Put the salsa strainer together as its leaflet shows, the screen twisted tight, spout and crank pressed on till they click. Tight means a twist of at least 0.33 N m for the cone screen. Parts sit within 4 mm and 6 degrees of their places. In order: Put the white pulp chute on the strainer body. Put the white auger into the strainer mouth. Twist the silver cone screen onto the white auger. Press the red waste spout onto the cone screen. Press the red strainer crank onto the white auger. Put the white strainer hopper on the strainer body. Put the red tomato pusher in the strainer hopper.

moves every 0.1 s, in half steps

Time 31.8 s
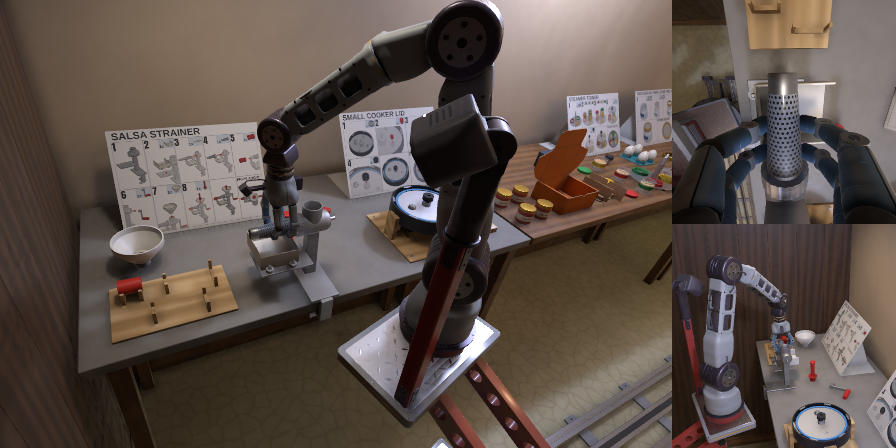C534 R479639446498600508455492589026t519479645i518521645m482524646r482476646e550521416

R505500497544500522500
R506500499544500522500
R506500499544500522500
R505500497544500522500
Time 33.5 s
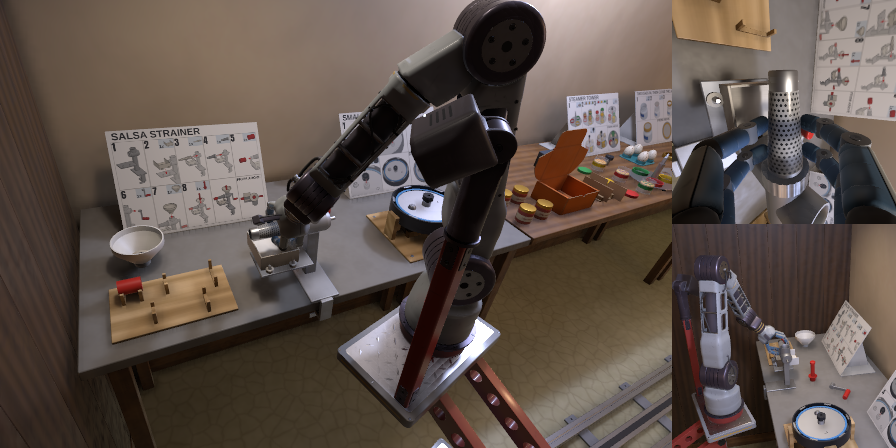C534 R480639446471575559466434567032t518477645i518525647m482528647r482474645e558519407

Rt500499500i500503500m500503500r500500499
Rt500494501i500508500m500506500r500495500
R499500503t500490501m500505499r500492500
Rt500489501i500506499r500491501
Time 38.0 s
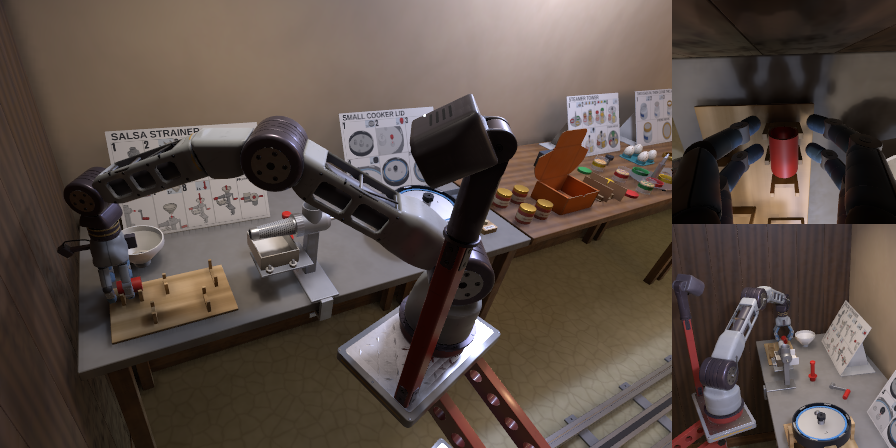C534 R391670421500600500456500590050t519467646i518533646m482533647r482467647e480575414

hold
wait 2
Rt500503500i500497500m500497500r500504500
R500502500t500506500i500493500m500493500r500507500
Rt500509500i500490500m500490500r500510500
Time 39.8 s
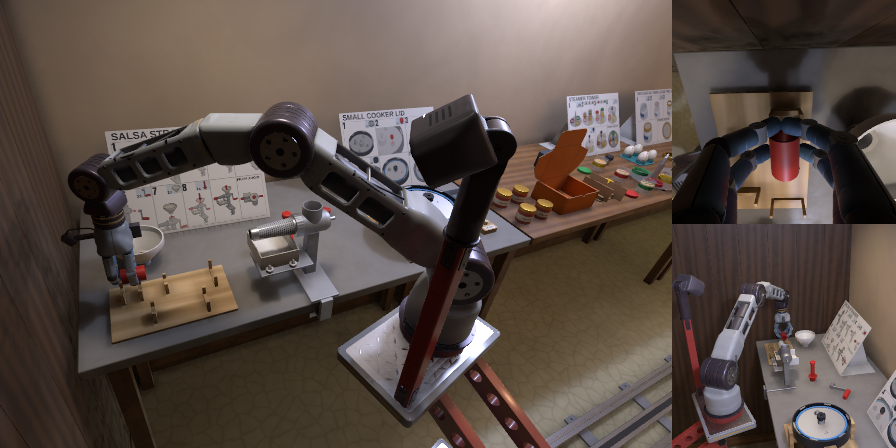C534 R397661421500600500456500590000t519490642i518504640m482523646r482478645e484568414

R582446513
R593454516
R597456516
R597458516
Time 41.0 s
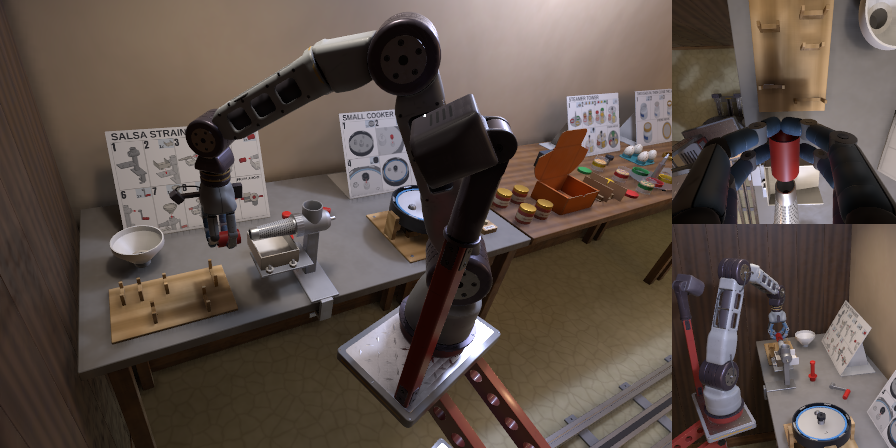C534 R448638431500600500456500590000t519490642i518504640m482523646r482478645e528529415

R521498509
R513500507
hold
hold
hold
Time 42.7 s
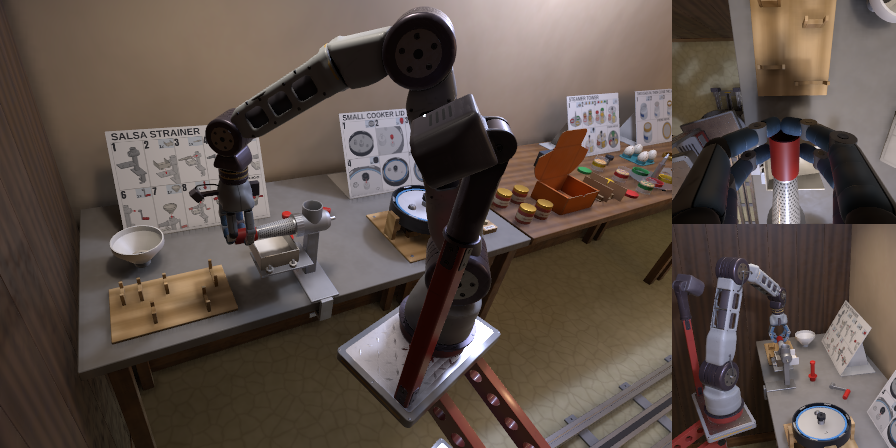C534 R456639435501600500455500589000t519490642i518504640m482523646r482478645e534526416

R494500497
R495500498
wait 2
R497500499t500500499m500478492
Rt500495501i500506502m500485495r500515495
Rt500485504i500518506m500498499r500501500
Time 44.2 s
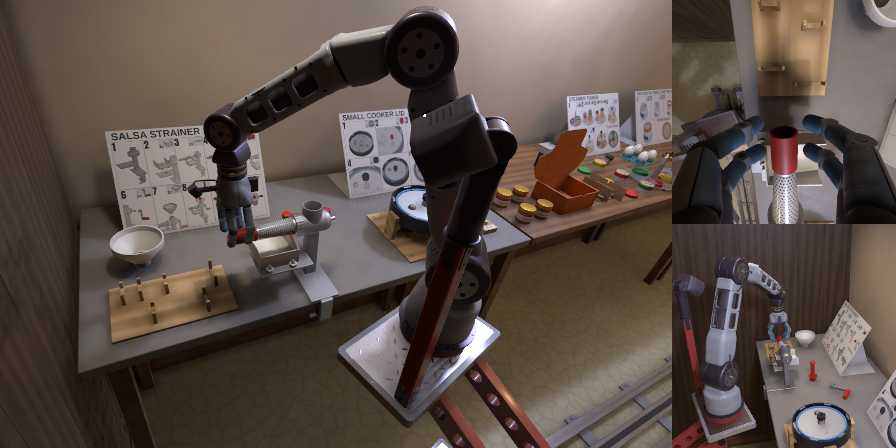C534 R456635435501600500455500589038t519472646i518526646m482528646r482472646e535526416

R530442548500508500500m500501501r500499501
R546464573500512500500
R554492589500514500500
R558514596500516500500
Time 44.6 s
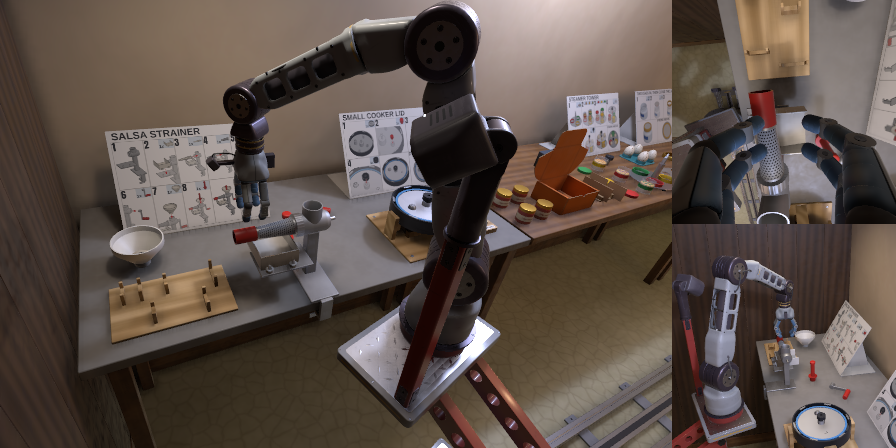C534 R464627449500600500462500593041t519471646i518528646m482528647r482472646e543523418

R558522596500516500500
R558528596502516499500
R556530597502516499500
R553532596502516499500
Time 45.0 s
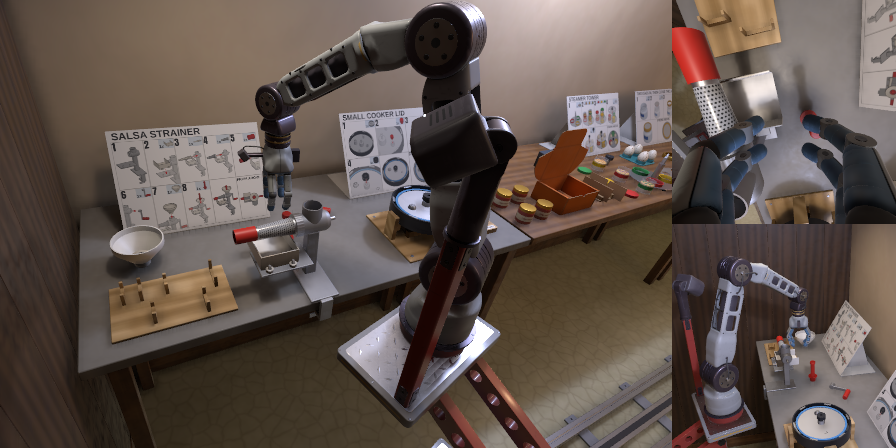C534 R477632470500600499474501596041t519471646i518529646m482529647r482471646e545524425

R553536596502518499500
R552538594502520499500
R551540595502520499500
R551540595502518499500
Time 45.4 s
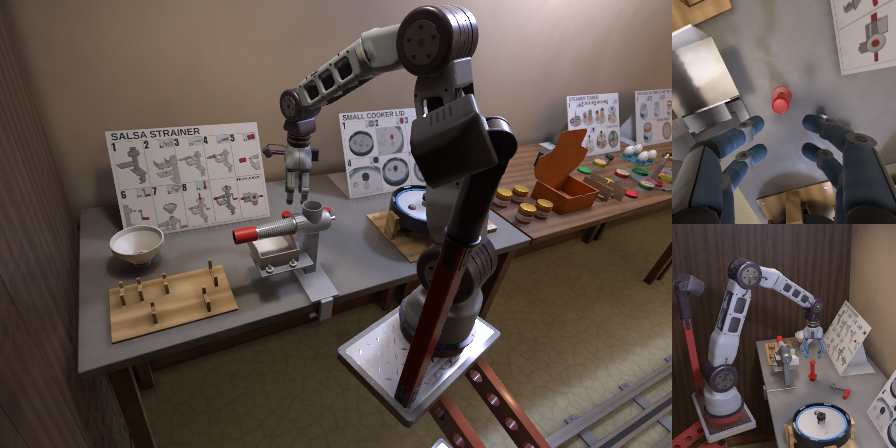C534 R488640490500600499488501599042t519471646i518529646m482529647r482471646e544526435

R551540595502518499500
R551540595503520501500
R550542594503520501500
R550538594502520499500
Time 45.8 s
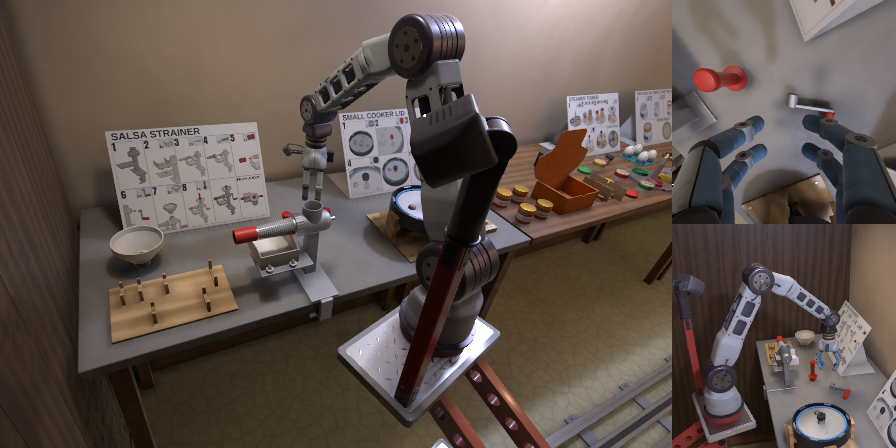C534 R497648508500600500500500600042t519471646i518529646m482529647r482471646e543531448

R548538590500518500500
R542534579500516500500
R537530564502514499500
R524528546502510499500
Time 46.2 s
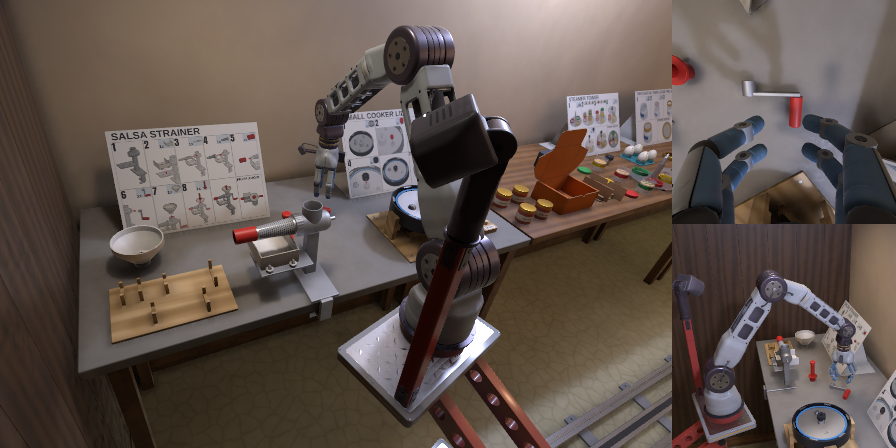C534 R507656527500600499514501599042t519471646i518529646m482529647r482471646e544538461

R515528528
R507522512
R502516504
R500508500
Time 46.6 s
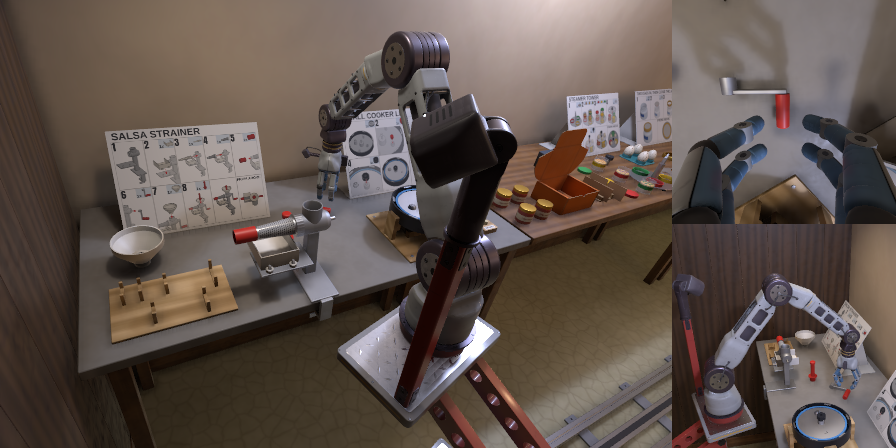C534 R509661531500600500516500599042t519471646i518529646m482529647r482471646e543541465

R500504500500502500500
hold
hold
R493522499
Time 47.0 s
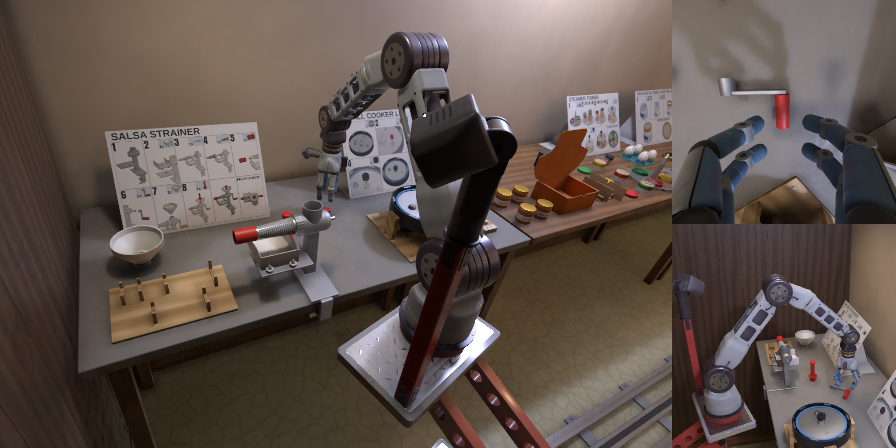C534 R509662531500600500517500599042t519471646i518529646m482529647r482471646e543541465

R486546499
R486556499500502500500
R490550498
R495542498
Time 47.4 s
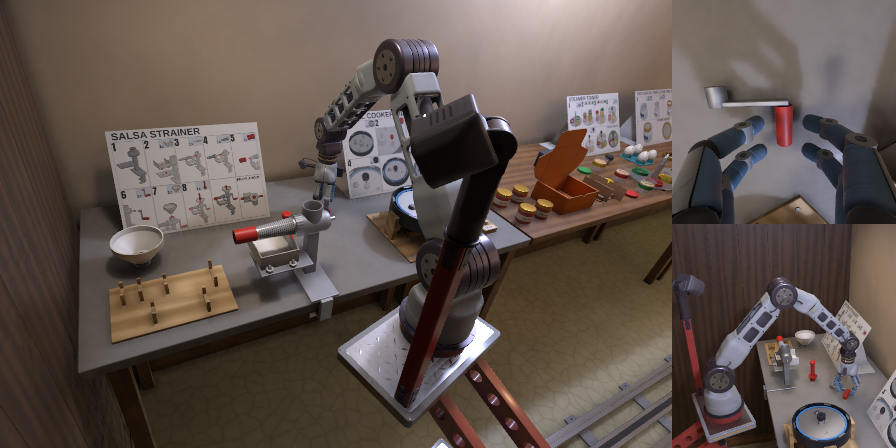C534 R507670531500600500518500598042t519471646i518529646m482529647r482471646e539546469

R497534499
R500522500
R500514500
R500506500
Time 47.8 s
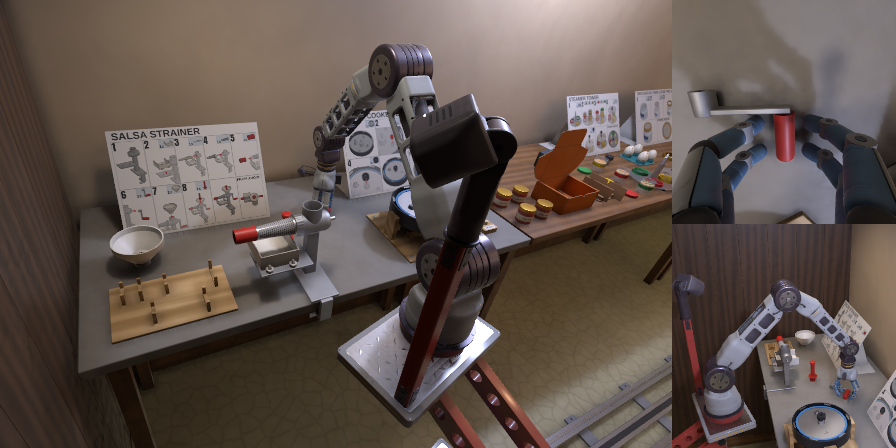C534 R506677531500600500518500598042t519471646i518529646m482529647r482471646e538548472

hold
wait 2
Rt500503500i500497500m500496500r500503500
R500502500t500505500i500495500m500495500r500505500
Rm500495500
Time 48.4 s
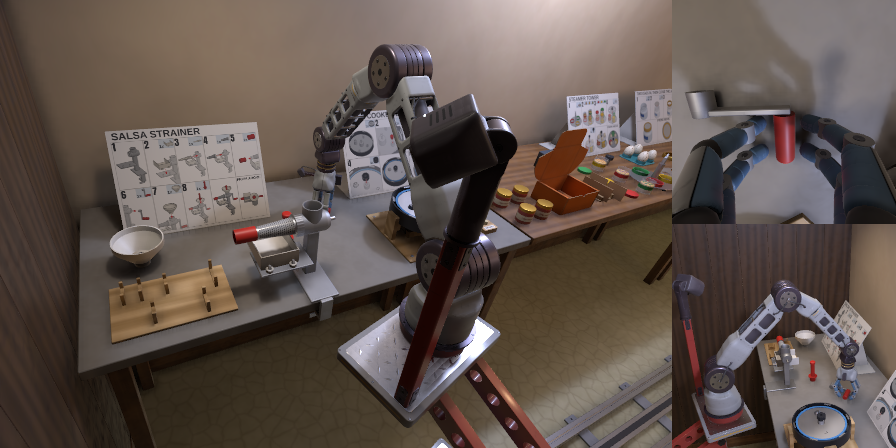C534 R506678531500600500518500598035t519474646i518526646m482525647r482474646e538548472

Rt500505500i500496500m500495500r500505500
Rt500505500i500496500m500495500r500505500
Rt500505500i500496500m500495500r500505500
Rt500505500i500496500m500495500r500505500
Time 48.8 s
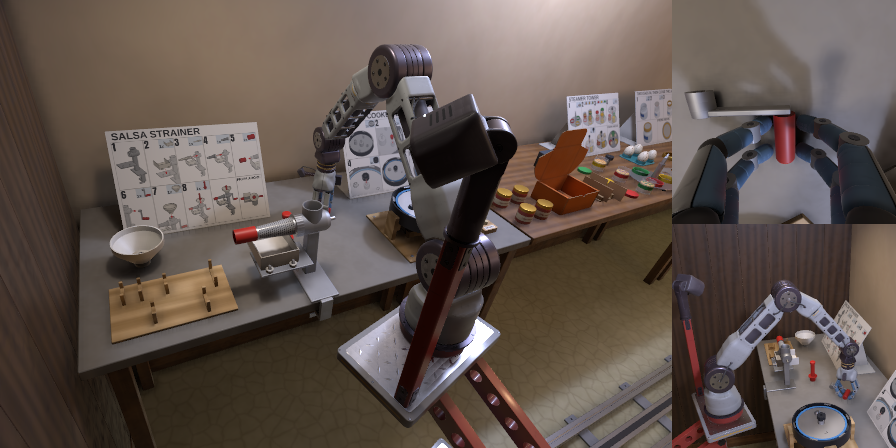C534 R506678531500600500518500598026t519479646i518522646m482521647r482479646e538548472

Rt500505500i500496500m500495500r500505500
Rt500505500i500496500m500495500r500505500
Rt500499500i500499500m500500499r500499500
Rt500508497i500488496m500487495r500512496
Rt500516492i500476489m500475488r500524489
R500496500t500523489i500468484m500467483r500533483
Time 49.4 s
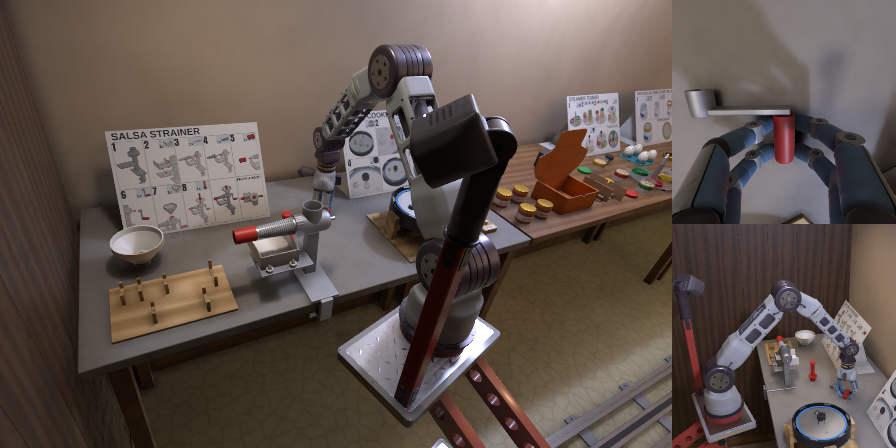C534 R506678531500600500518500598019t519483646i518518646m482517646r482483646e538548472

R503474496500498500500i500470485
R505448488500496500500m500469484r500531484
R514430470500486500500
R521426450500476500500
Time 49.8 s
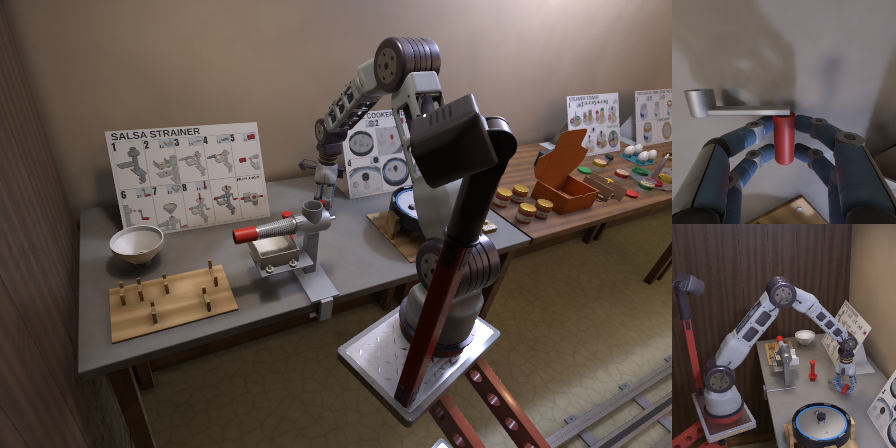C534 R507671529500600500515500599017t519484646i518517646m482517646r482483646e541543466

R530428432500468500500
R533434421500464500500
R536436418500462500500
R536436418499460498500
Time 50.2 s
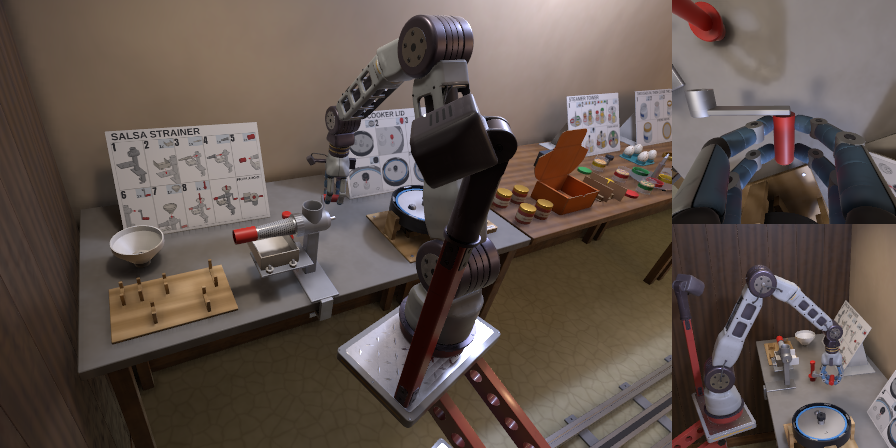C534 R514656514500600501491499600017t519484646i518517646m482517646r482483646e550530449

R535438420497462499500
R532440424497464499500
R522450434497470499500
R508462446499478498500
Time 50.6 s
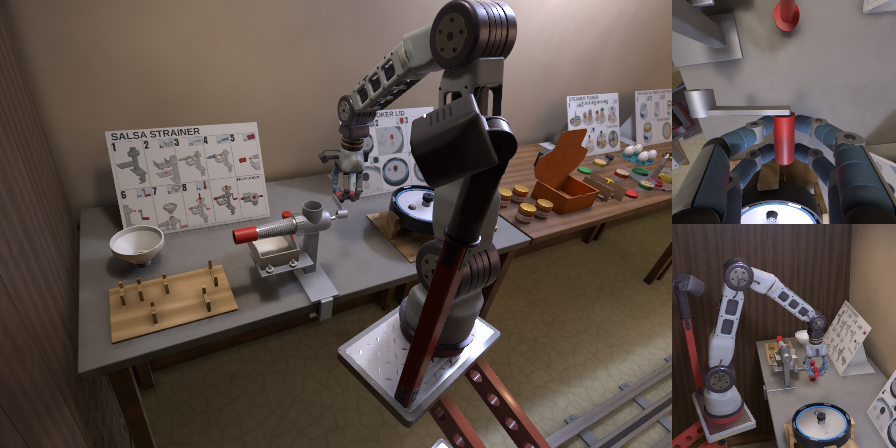C534 R521643498500600500464500593017t519484646i518517646m482517646r482483646e559522431

R493478461500486500500
R482488475
R482498487497498499500
R487498493
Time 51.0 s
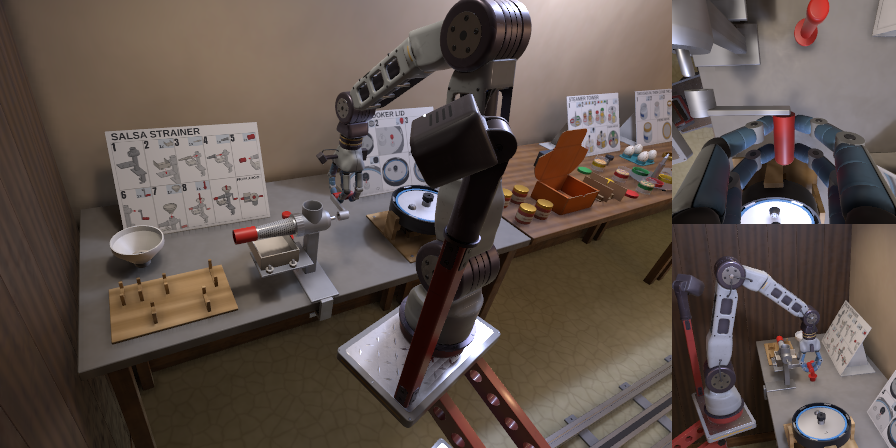C534 R519639490500600501456499590017t519484646i518517646m482517646r482483646e561521426

R494500497
hold
hold
hold
R494500494498498501500
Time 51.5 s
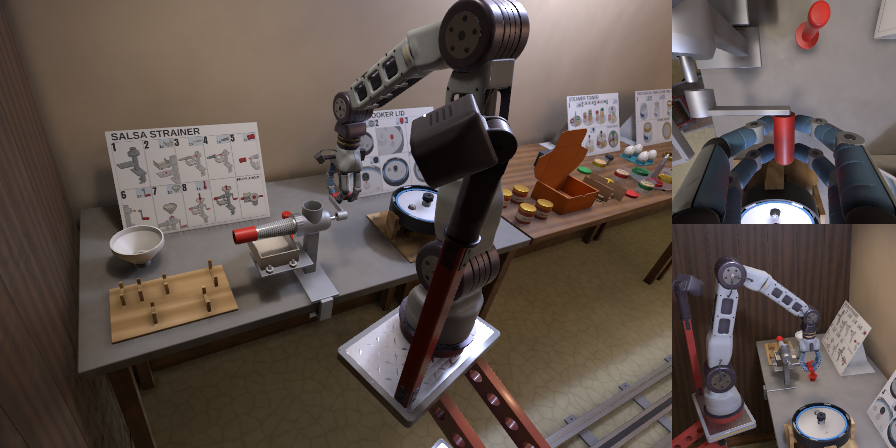C534 R518639490500600500456500590017t519484646i518517646m482517646r482483646e560521426

R487500489497496499500
R483500489m500470485
R482500492
R484500491
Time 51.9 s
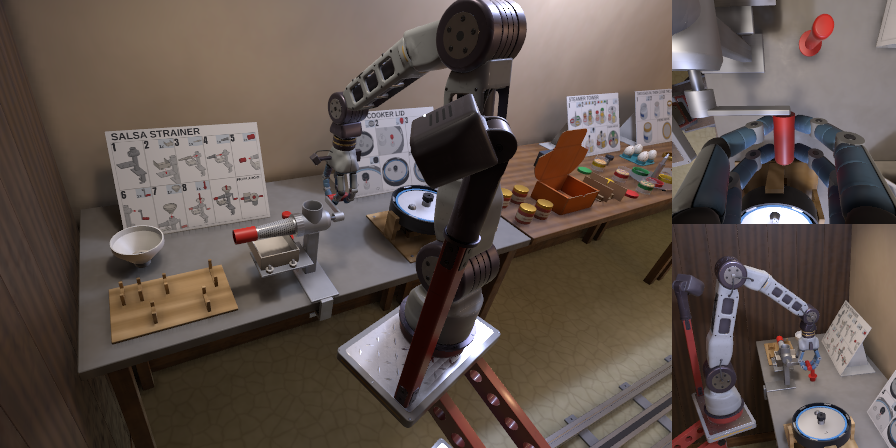C534 R515639487501600499454502589017t519484646i518517646m482517646r482483646e559521426

R482500492
R482500492
R482500492
hold
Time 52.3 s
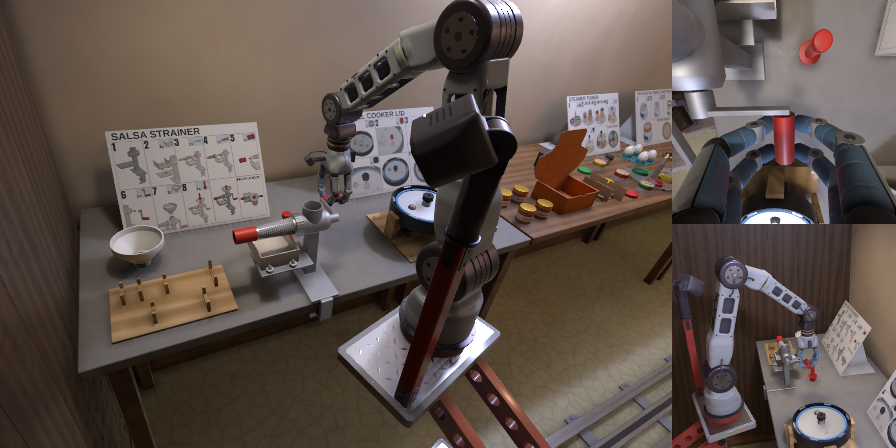C534 R512639486501600499454502589017t518484646i518517646m482517646r482484646e558521426

R496500497
R505500502
R514500504
hold
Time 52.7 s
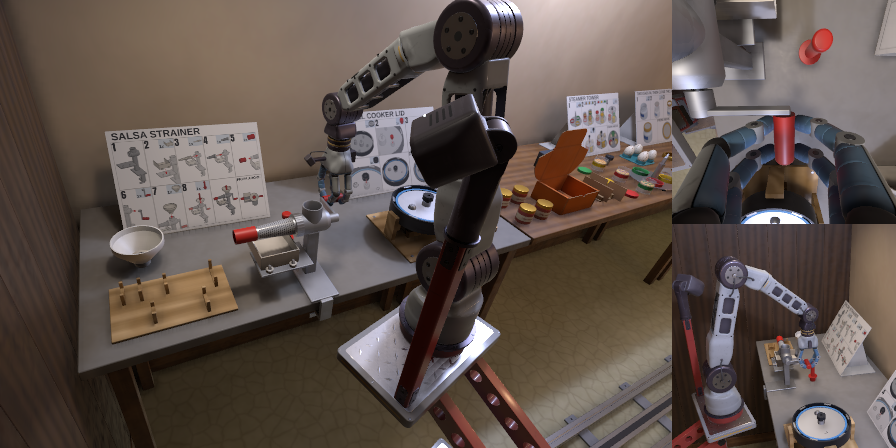C534 R512639486501600499454502589017t519484646i518517646m482517646r482484646e558521426

hold
hold
R501512502492498498500t500519491i500473487m500473487r500528485
R500524500483498493500t500516494i500478491m500477491r500524489
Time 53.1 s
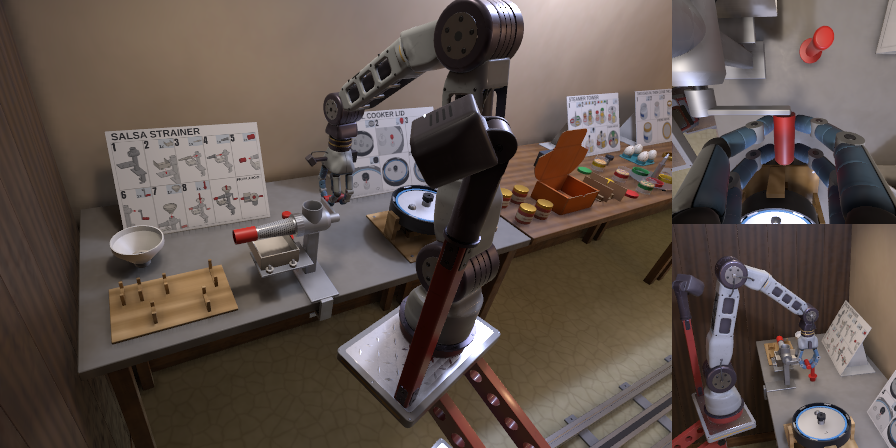C534 R513640486501600497454504589017t519484646i518518646m482517646r482484646e558521427

R499538498476500488500t500513495i500481492m500481493r500520491
R501544493472500485500t500511496i500483493m500483494r500517493
R504550486468498483500t500509497i500484494m500484494r500515494
R508548482466498484500t500508497i500485494m500484494r500513495
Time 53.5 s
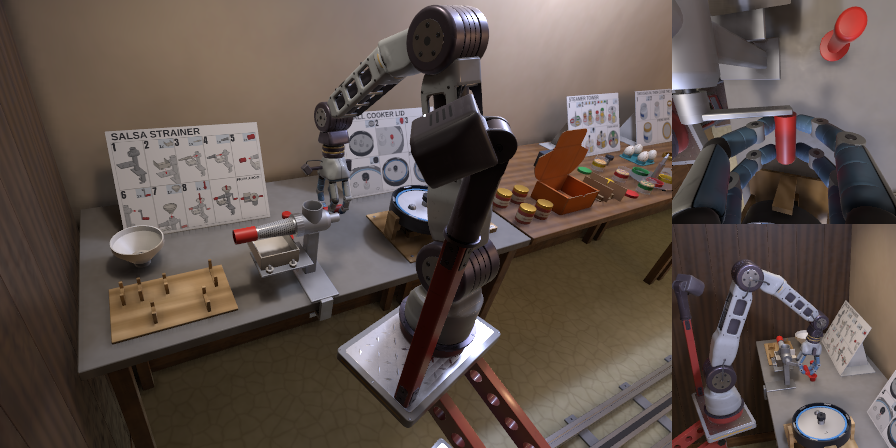C534 R513648484512596476456526586018t519485645i518520647m482519647r482485645e548527440

R511546478466500484500t500506498i500485494m500485494r500511496
R515542472466500484500i500485494r500509497
R517538468466498484500t500505498i500486494m500485494r500508498
R517532464466498484500t500505499i500486495
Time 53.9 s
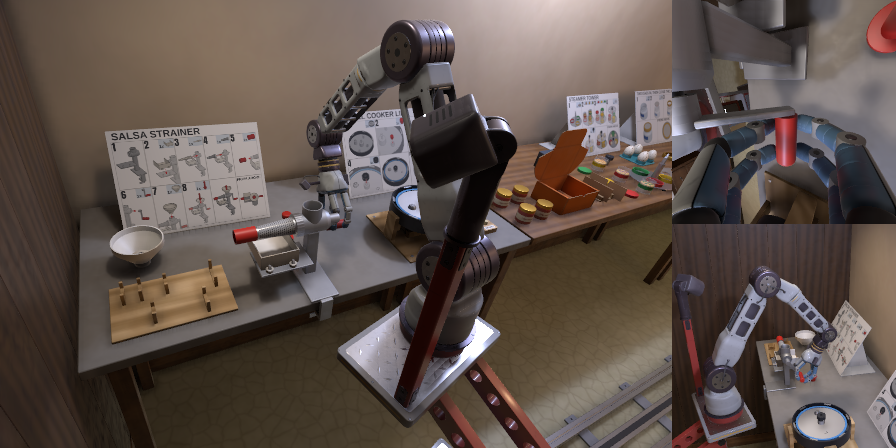C534 R516656478523585453460552575018t519486645i518520647m482519647r482485645e540535453

R517524464469500485500t500504499m500487495
R516518466473500487500i500487495m500486495r500509498
R515510472479500491500i500487495
R509506479485500492500
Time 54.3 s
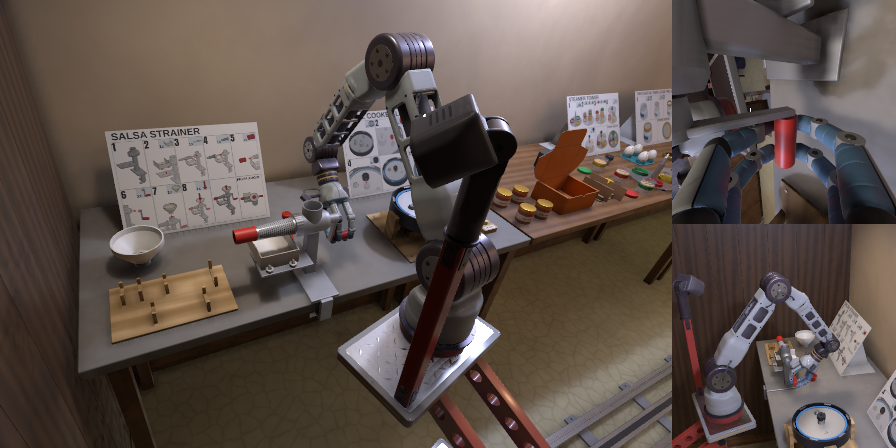C534 R520660470531572437466570563016t519485645i518518646m482516646r482484645e535542461

R505502488491500496500m500490496
Ri500489496
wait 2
Rt500502499i500495498m500495498r500505498
R499500498t500501500i500499500m500500501r500501500
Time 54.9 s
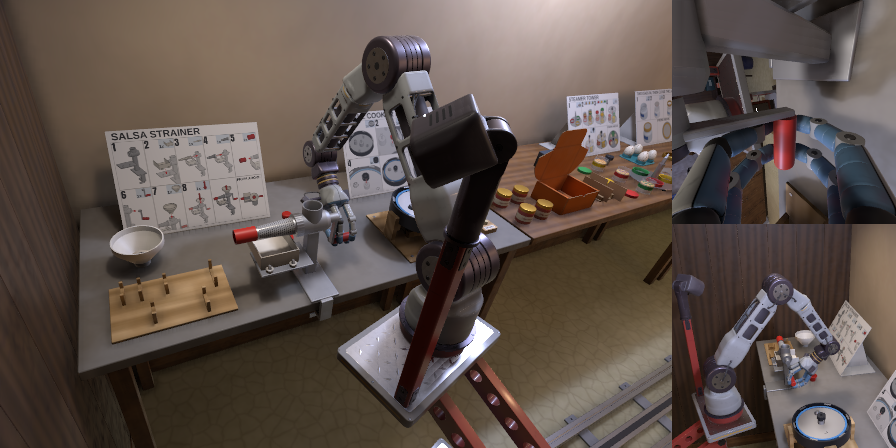C534 R521660469533568435468573560016t519485645i518517646m482516646r482484646e534543462

Rt500499500i500501500m500501500r500499500
Rt500499500
Rt500498500i500500499m500500499r500499500
Ri500501500m500501500r500498500
Rt500495500i500504500m500505500r500495500
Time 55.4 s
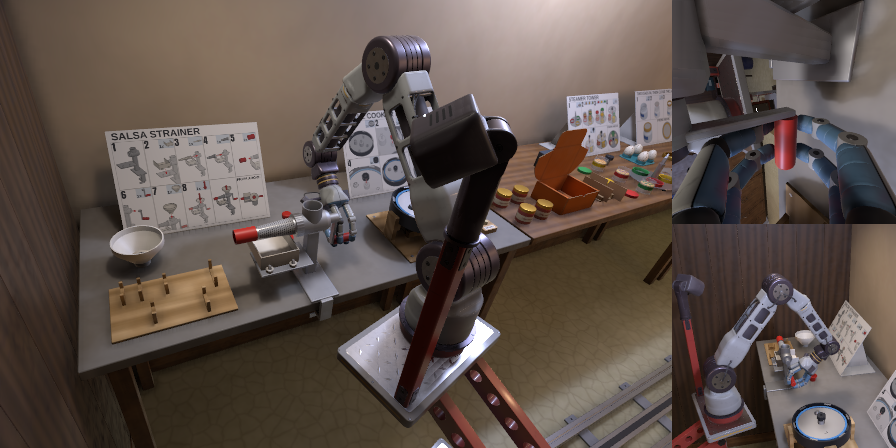C534 R521660468532568435468573560020t519483646i518520646m482518646r482483646e534543462

Rt500491500i500510500m500510499r500491500
Rt500488501i500514500m500514500r500489501
Ri500509500m500509500
Ri500503501
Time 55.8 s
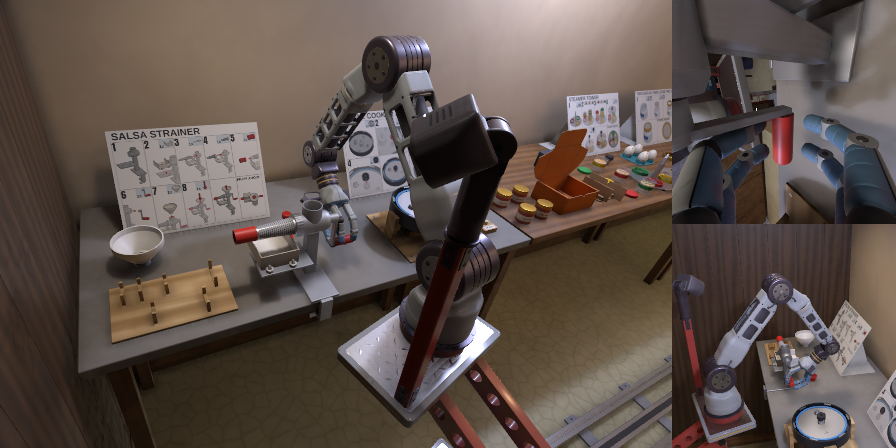C534 R521660468532568435468573560043t519472646i518531646m482530646r482473647e534543462

Ri500498500m500500501
R496488514t500496500i500501500m500503500r500495500
R494472531t500493500i500506500m500506500r500492500
R491458552504500503500t500490500i500510500m500509500r500489500
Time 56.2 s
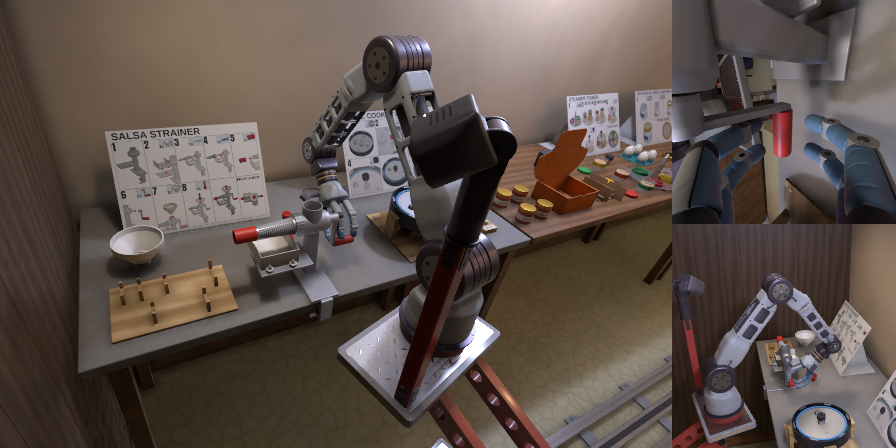C534 R520658471532568435468573560048t519468647i518532646m482532647r482468647e534543462

R490450566509500504500t500489500i500512500m500511500r500488500
R473446569517500507500t500488500i500512500m500512500r500488500
R451450560524500510500t500488500i500512500m500512500r500488500
R427460534522500511500t500488500i500512500m500512500r500488500
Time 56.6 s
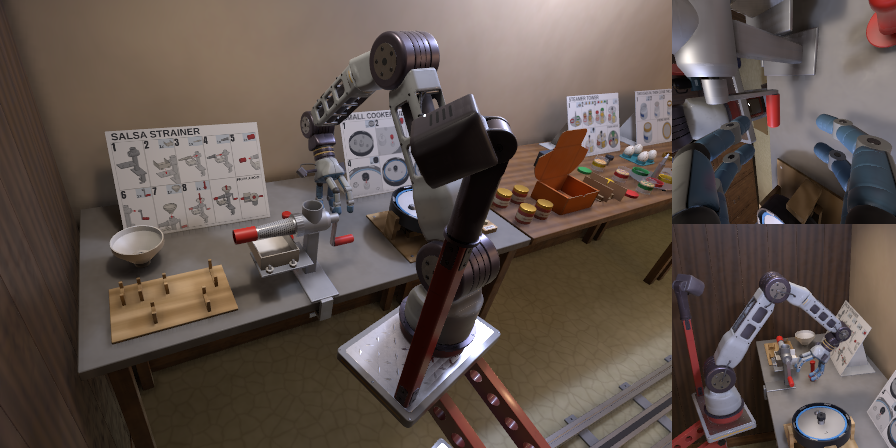C534 R514647485528577443464564568076t519454647i518546647m482545647r482454647e537540460

R409472503518500508500t500489500i500512500m500512500r500488500
R398480482515500508500t500489500i500512500m500512500r500488500
R396482478515500508500t500489500i500512500m500512500r500488500
R394484479514500509500t500488500i500512500m500512500r500488500
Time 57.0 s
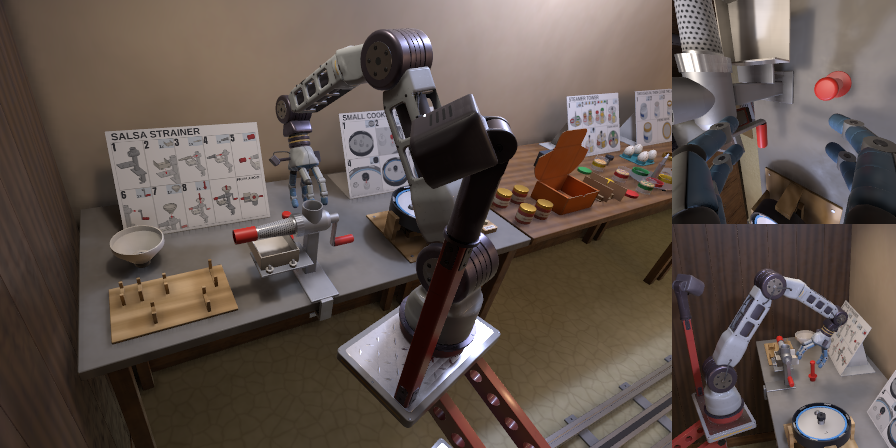C534 R493642484524585453460552575104t519440647i518560647m482560647r482440647e531539454

R396484478514500509500t500490500i500512500m500512500r500488500
R396484478514500509500t500493500i500510499m500511499r500490499
R396484478514502509500t500494500i500506500
R395488477515502508500m500503500
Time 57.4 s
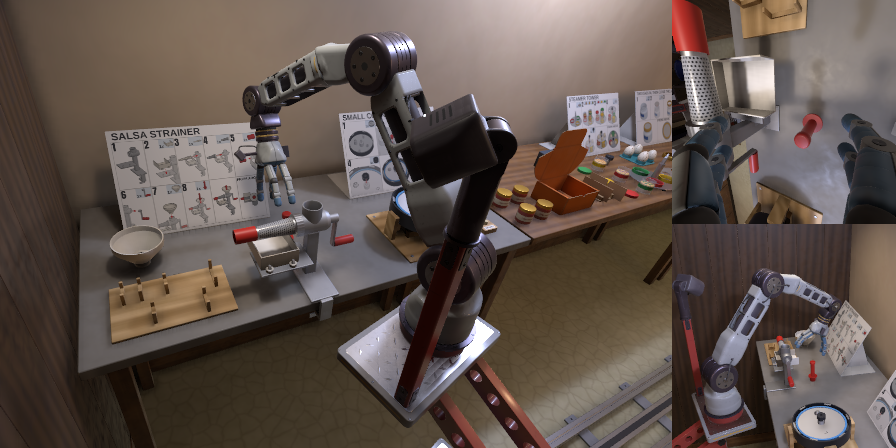C534 R470639480519591462458542580126t519428647i518573646m482573646r482427647e523541449

R396488474515500508500r500499500
R396492471514500509500
R398496470514500509500
R398500466515502508500
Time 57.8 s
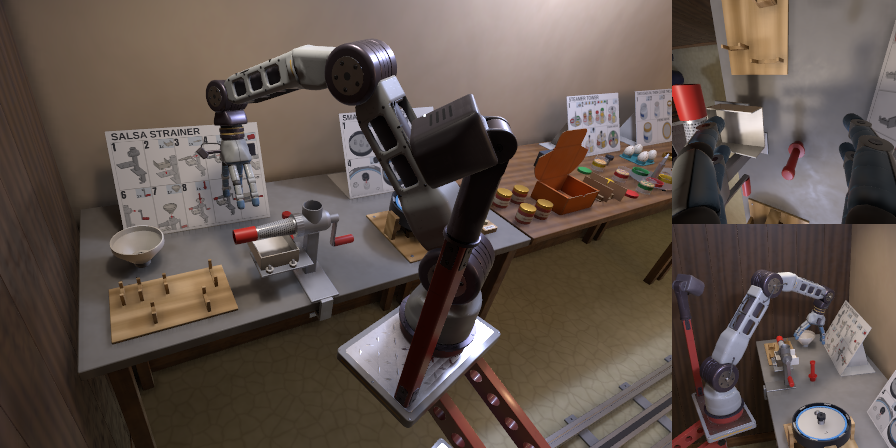C534 R448637474514595473456531584126t519426647i518574647m482574647r482426646e514545444

R399504463515502508500
R399506463515500508500
R399508463515500510500
R398508461515500510500
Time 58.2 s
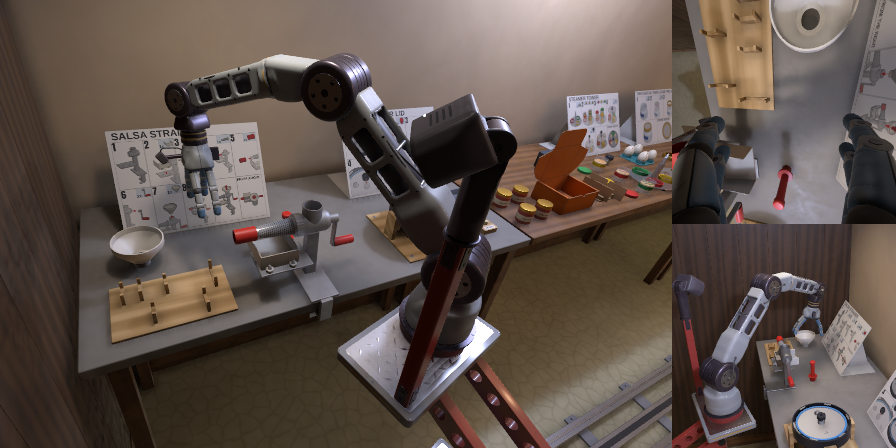C534 R426639467509598483455519587126t519426647i518574647m482574647r482426647e503552439

R401506462515500508500
R402506464515500508500
R406506464514500509500
R420506468513500507500
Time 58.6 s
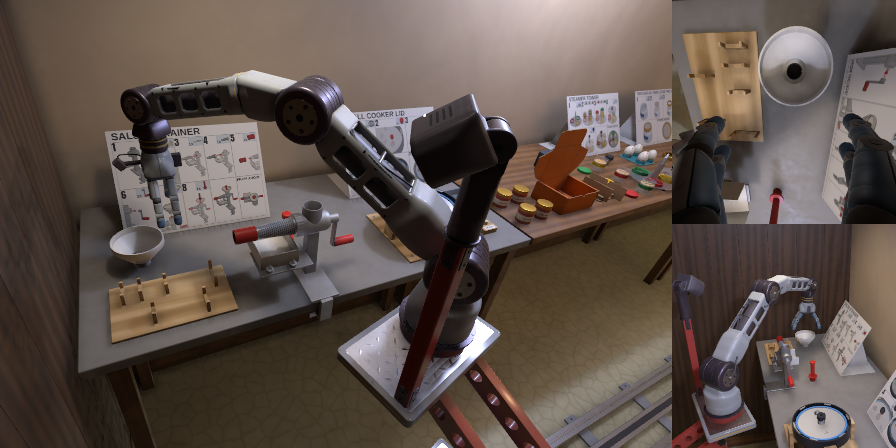C534 R405640459503600494454507589126t519426647i518574647m482574647r482426647e491562433

R435508476510500506500
R456510485507500505500
R473518492
R486520496
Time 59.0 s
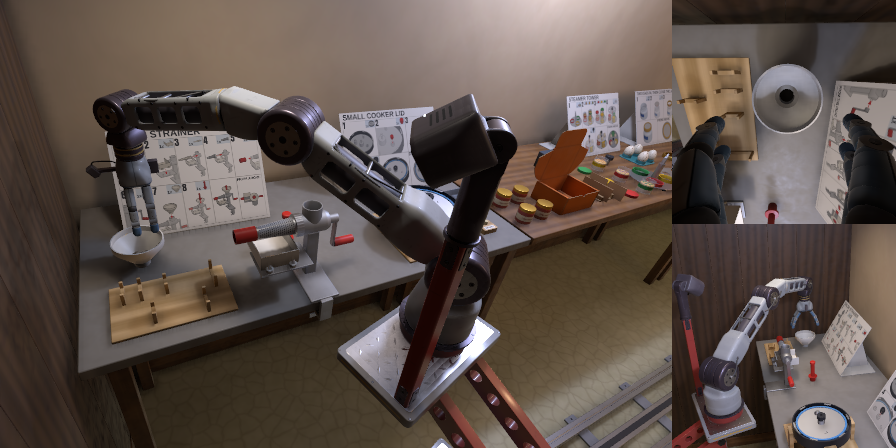C534 R394642456501600500454500589126t519426647i518574647m482574647r482426647e485571431

R495516498
hold
hold
hold
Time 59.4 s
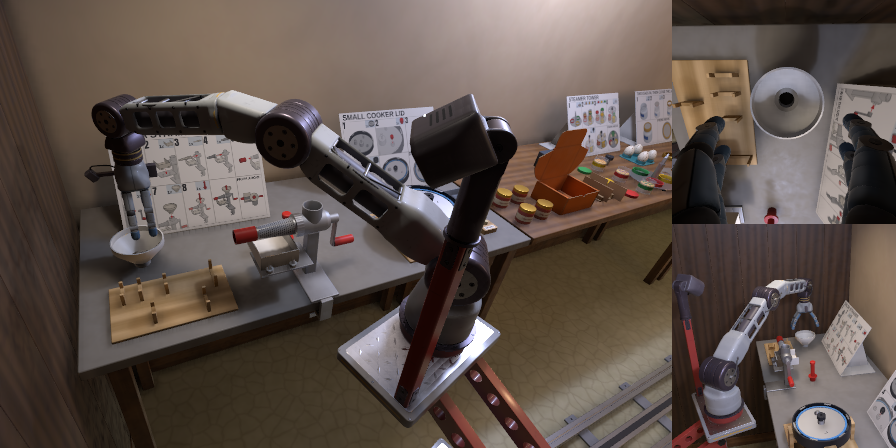C534 R394644455500600500454500589126t519426647i518574647m482574647r482426647e484572431

R500502500
hold
R495514498
R485532497
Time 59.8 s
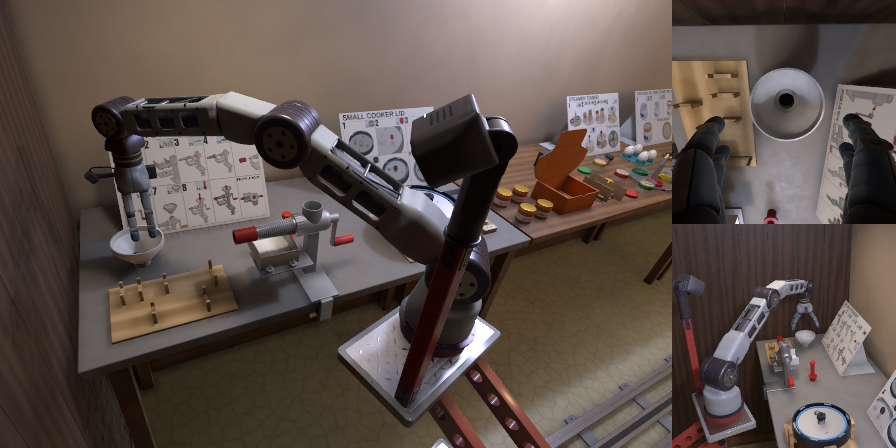C534 R393646455500600500454500589126t519426647i518574647m482574647r482426647e484573431

R478548493
R477552494
R482550496
R489544497
